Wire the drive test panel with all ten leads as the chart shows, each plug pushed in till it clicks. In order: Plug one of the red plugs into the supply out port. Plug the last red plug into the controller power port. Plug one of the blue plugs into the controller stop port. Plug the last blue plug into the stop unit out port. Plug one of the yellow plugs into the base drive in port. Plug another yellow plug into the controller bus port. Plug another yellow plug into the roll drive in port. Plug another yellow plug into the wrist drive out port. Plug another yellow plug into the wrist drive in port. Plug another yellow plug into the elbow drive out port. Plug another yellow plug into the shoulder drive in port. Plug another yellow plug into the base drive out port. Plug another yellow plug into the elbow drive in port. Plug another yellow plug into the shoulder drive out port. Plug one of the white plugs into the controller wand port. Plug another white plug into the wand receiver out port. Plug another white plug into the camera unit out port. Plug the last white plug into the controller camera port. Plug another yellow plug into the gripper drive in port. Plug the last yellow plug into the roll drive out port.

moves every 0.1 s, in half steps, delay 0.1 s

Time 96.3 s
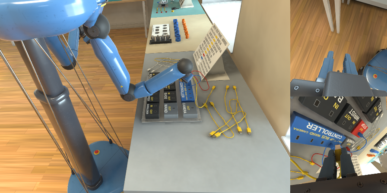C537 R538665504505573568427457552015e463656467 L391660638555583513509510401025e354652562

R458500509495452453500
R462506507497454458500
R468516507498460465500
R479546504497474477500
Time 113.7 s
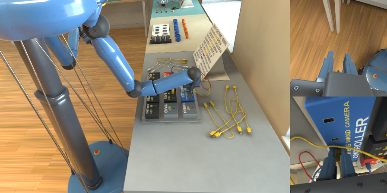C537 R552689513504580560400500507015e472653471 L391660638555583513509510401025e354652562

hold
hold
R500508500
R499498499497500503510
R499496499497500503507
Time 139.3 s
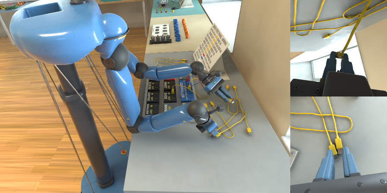C537 R566692421545586523545500411022e472678430 L593673457565559451574466558015e480649511

hold
R510504507
R526512514501498501500
R540522519500496503500
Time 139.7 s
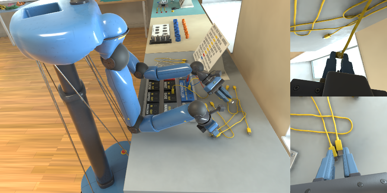C537 R568693422545586523546500411022e472678430 L593673457565559451574466558015e480649511

R548528522499494501500
R534528517
R514524508
R501520501500500500478
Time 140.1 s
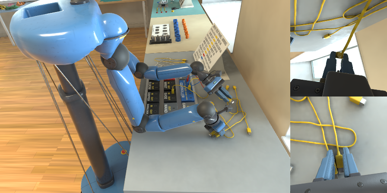C537 R576698426543587524549500413022e478677430 L593673458565559451574466558015e480649511

hold
hold
R500498500
hold
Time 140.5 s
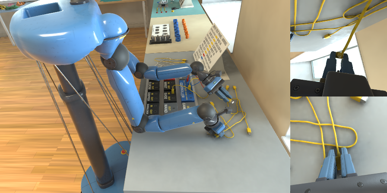C537 R576700426543587524549500413015e478677430 L593673457565559451574466558015e480649511

hold
R500494500
R506484500
R513464501500498500500
R518442501500496500500
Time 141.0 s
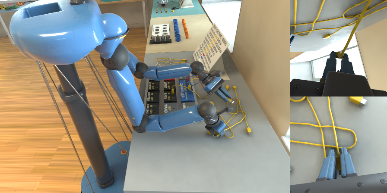C537 R577698426543587524549500413015e479677430 L593673457565559451574466558015e480649511

R530422501500492500500
R541408501501490501500
R559402502501486501500
R576402505500482500500
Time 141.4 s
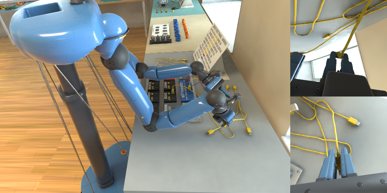C537 R585680426541587527554501416015e492673426 L593673458565559451574466558015e480649511

R585416505500478500500
R588436502500478500500
R588458493500478497500
R583482484500476497500
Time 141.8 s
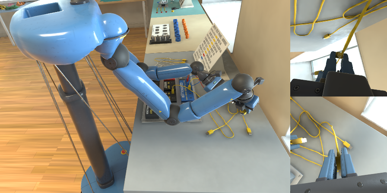C537 R604663427536587534568501426015e516659422 L593673458565559451574466558015e480649511

R575518464500474500500
R566548447501476499500
R546572436500482497500
R523582433499488499500
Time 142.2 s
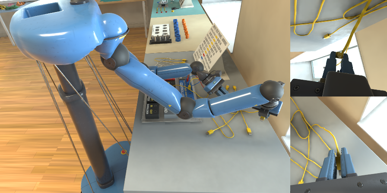C537 R620669418529587541580501441015e530645416 L593673458565559451574466558015e480649511

R505584438499494499500
R492582442
R488576449
R488566458
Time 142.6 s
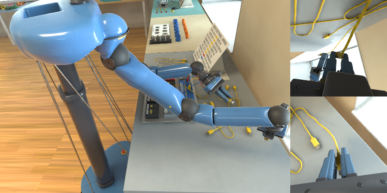C537 R621687405527587542583501444015e530642409 L593673457565559451574466558015e480649511

R491556472
R496546484
R499532493
R499518499499500499510
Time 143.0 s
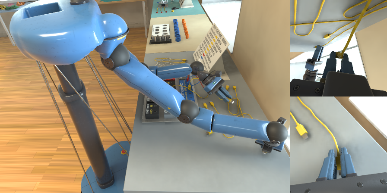C537 R619699400527587542583501444015e529641406 L593673457565559451574466558015e480649511

R500508500
R500502500500500500500
hold
hold
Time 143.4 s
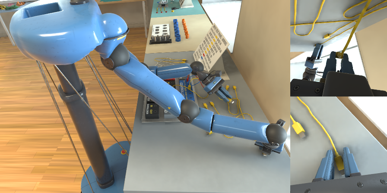C537 R619700400528587541583500444025e530641406 L593673457565559451574466558015e480649511

hold
R499496501
R499476501
R497458500
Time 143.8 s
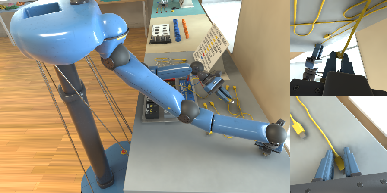C537 R619699400527587541583500444025e530641406 L593673457565559451574466558015e480649511

R492450506
R482448513
R469440523
R461430529
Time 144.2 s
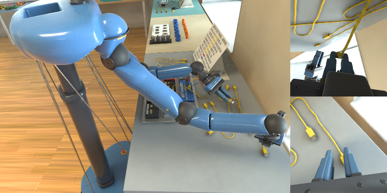C537 R615686402528587541583500444025e526647408 L593673457565559451574466558015e480649511

R458432529
R464440526
R475462517
R489482509
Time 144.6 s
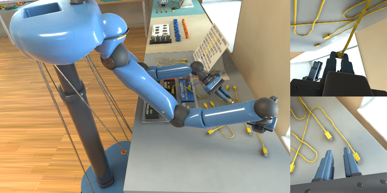C537 R608674407528587541583499444025e522651410 L593673458565559451574466558015e480649511

R496494504
hold
R500498500
hold
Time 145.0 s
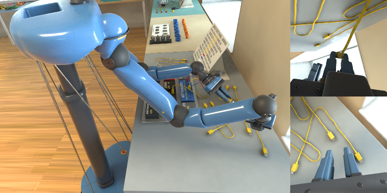C537 R607673408528587541583500444025e522652411 L593673457565559451574466558015e480649511

R499498499500500500505 L499498501
L499498507
L499496521
L499488550
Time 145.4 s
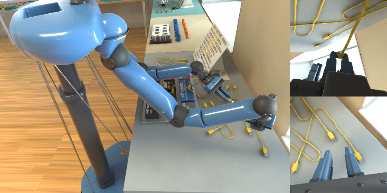C537 R607673408528587541583500444030e522651410 L593673459565559451574466558015e480649511

L498482579
R499500504496494499500 L497478606
R500502506491486497500 L496476622
R502504510484474496500 L496474625
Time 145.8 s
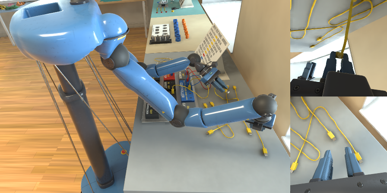C537 R607673408527587540585499447030e522651411 L593669478565558452574466558015e478653519

R500506514476464493500 L496476622
R500508517472456492500 L498476610
R502510518470450493500 L498480593
R502510518470446496500 L498486559
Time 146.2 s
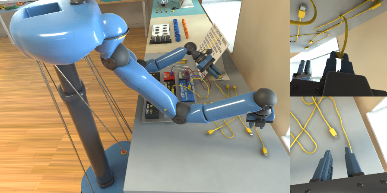C537 R608675411521593531596487475030e524650414 L592663504565558451574466558015e478654531

R500510517472446497500 L499494530
R502508516472446497500
R502510516473444499500 L499498501
R500510517473442502500
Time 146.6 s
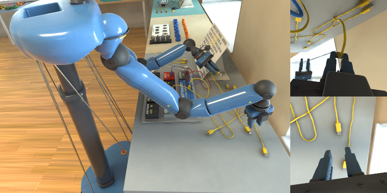C537 R608677415512598516597484521030e527649420 L592662510565559451574466558015e478654535

R500508520475442503500
R500508520473442505500
R500510517475440506500
R500510517476440507500
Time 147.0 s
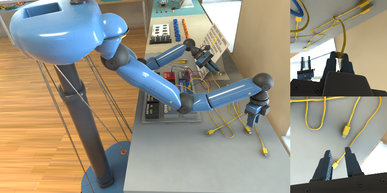C537 R608679419506600500577496563030e530647426 L592662510565559451574466558015e478654534

R502508518476440510500
R502508518476438513500
R500510517476438513500
R500510517476438516500
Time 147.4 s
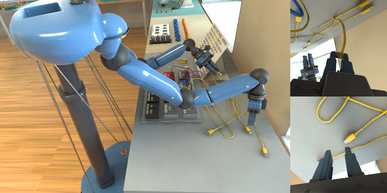C537 R609682423501599483539515591030e531646433 L592662510565559451574466558015e478654534

R502508518476440519500
R502508518478440520500
R500510517478438520500
R500510517478438523500
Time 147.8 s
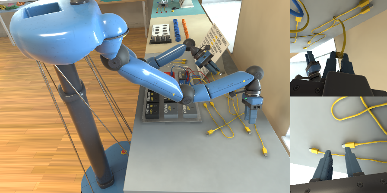C537 R609684427499594466491534594030e532645439 L592662510565559451574466558015e478654534

R500510520475440526500
R502510518476442527500
R500510517476442530500
R500508517475442531500
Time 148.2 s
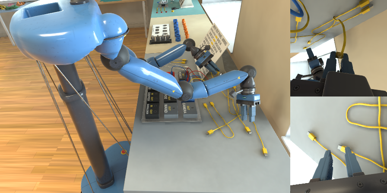C537 R610686431500586449444542571030e531645446 L592662510565559451574466558015e478654534

R502510518475442531500
R502510518473444533500
R500510517474446536500
R500508517472448537500
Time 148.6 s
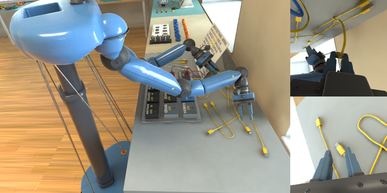C537 R610689435505575434411533530030e530645452 L592662510565559451574466558015e478654534

R500508517472450537500
R500508517475454534500
R500508514476462530500
R500504508485476519500
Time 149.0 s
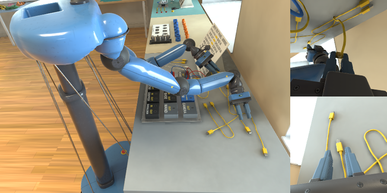C537 R610691439512563423401508491030e528645457 L592662510565559451574466558015e478654534

R500502503493488510500
hold
R500498500
hold
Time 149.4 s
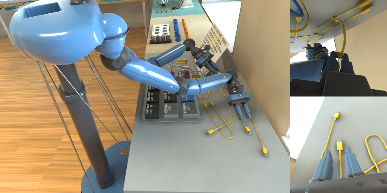C537 R610691440515559421402500482030e527645458 L592662510565559451574466558015e478654534

hold
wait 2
R501506487
R503514472
R505524458497500500500
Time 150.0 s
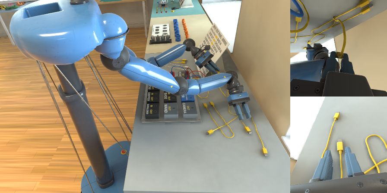C537 R610692439515559421402500482030e527645458 L592662510565559451574466558015e478654534

R507530450
R504530465
R501524484
R501510496
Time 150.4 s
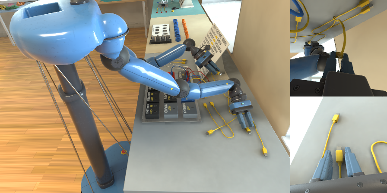C537 R611698430514558420402500482030e528646454 L592662510565559451574466558015e478654534

hold
hold
R499500499500500500470
hold
hold
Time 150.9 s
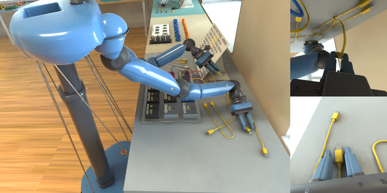C537 R612699429515558420402500482030e529646454 L592662510565559451574466558015e478654535

hold
hold
hold
hold
